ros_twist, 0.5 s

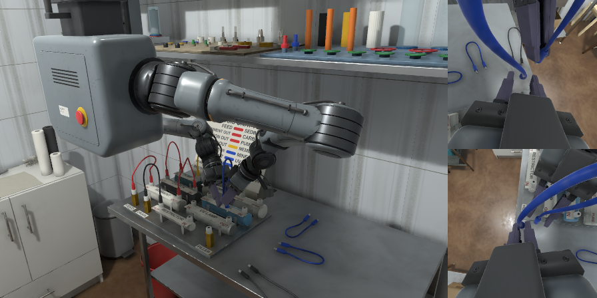R 275 -169 1073, -15 55 -82, 96 27 0, 12. L 310 -128 1036, -32 -68 -66, -91 41 1, 36. Base. Camera -455 -840 1615, 69 64 -35, 67 -74 -3

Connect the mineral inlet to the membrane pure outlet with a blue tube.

right_twist: {linear: {x: 0.000, y: 0.000, z: 0.000}, angular: {x: 0.00, y: 0.00, z: 0.00}}
right_gripper: {position: 0.000}
left_twist: {linear: {x: -0.002, y: -0.004, z: -0.003}, angular: {x: 0.00, y: 0.00, z: 0.00}}
left_gripper: {position: 0.000}
cmd_vel: {linear: {x: 0.000, y: 0.000}, angular: {z: 0.000}}
